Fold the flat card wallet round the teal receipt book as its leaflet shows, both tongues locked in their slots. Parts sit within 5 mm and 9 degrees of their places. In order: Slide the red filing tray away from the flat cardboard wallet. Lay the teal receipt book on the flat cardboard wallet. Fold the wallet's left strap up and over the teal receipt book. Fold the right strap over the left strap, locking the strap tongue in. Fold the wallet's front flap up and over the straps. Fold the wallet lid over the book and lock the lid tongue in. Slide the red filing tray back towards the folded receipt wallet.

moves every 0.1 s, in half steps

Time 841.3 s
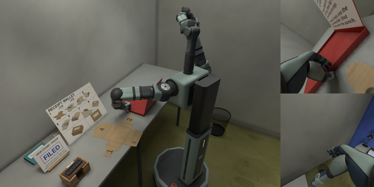C533 R607613680497579561600502502081t513490603i518589604m503590605r489590602e587603587 L468759578513596524454527416014t513475604i518447605m503449605r490448602e459667501

Lt500497500i500505500m500505500r500505500
Lt500497500i500505500m500505500r500505500
Lt500497500i500505500m500505500r500505500
Lt500497500i500505500m500505500r500505500
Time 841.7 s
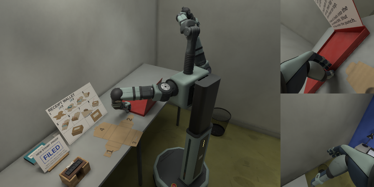C533 R608613680497579561600502502081t513490603i518589604m503590605r489590602e587603587 L468758579513596524453527416005t513472604i518453605m503454606r490454603e459667501

Lt500496501i500505500m500501500r500501499
Lt500496500
Lt500498500m500502499r500501499
Lt501494498i500505498m500505498
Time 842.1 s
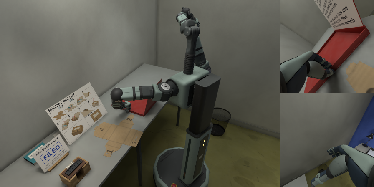C533 R608613680497579561600502502081t513490603i518589604m503590605r489590602e587603587 L468758579513596524453527416001t513469605i518456606m503456606r489454602e459667502

Lt501488495i499509496m501506497
Lt502484493i499511495m501507497r501503499
L503498500r501504499
L507498505m500507497
L510498512
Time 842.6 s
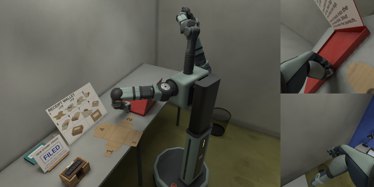C533 R607613680497579561600502502081t513490603i518589604m503590605r489590602e587603587 L468759579513596524454527416000t513468604i519458605m504457605r490456602e459667502

L514498517
L514498520
L514498520
L511498517
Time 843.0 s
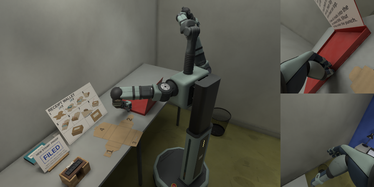C533 R607613680497579561600502502081t513490603i518589604m503590605r489590602e587603587 L470759582513596524453527416000t513469604i519459605m503458605r490457602e459667505

L509498511
L506498508
hold
hold
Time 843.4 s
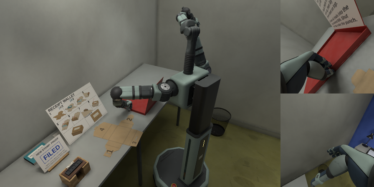C533 R607613680497579561600502502081t513490603i518589604m503590605r489590602e587603587 L470759583513596523454527416000t513469604i519459605m503458605r490457602e459667506

hold
L510498515
L519498529
L529498547
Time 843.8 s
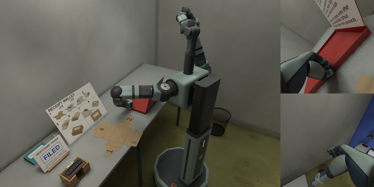C533 R607613680497579561600502502081t513490603i518589604m503590605r489590602e587603587 L472759587513596524454527416000t513469604i519459605m503458605r490457602e458667508

L536498559e497512547
L542498566
L542498566
L542498566503500500500
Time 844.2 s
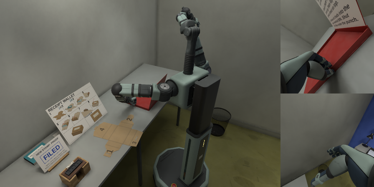C533 R607613680497579561600502502081t513490603i518589604m503590605r489590602e587604587 L480758600513596524453527416000t513469604i519459605m503458605r490457602e458669519

L540498566
L541498565
L541498565t502482493i498507497m501504498
L542498566
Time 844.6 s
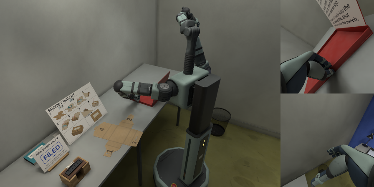C533 R607613680497579561600502502081t513490603i518589604m503590605r489590602e587604587 L488758614513596524453528416000t513469604i518459605m504458605r490456602e460671531

L540498566
L540498566
L538498564e522514555
L540498563e525516555
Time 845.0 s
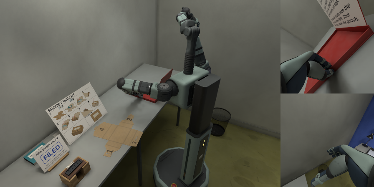C533 R608613680497579561600502502081t513490603i518589604m503590605r489590602e587604587 L496758628513596524453528416000t513469604i517459605m504458606r490456603e464673544

L540498563e528518555
L540498563e531520555
L537498563e532516551
L532498551e530514545
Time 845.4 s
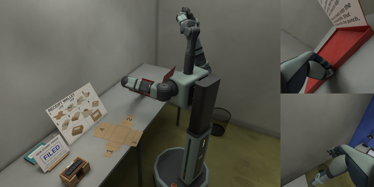C533 R608613680497579561600502502081t513490603i518589604m503590605r489590602e587604587 L504758641514596524453527416000t512469604i517459605m504458606r490456603e471676555

L525498539e524510532
L519498529e518510521
L516498523
L510498515
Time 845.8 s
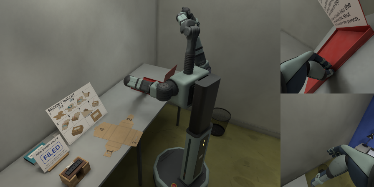C533 R608613680497579561600502502081t513490603i518589604m503590605r489590602e588603587 L508758647513596524453528416000t512469604i517459605m504458606r490456603e475677560

L508498509
Lt504482493
L501498502
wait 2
Lt502491497i500503499m500502499r500502499
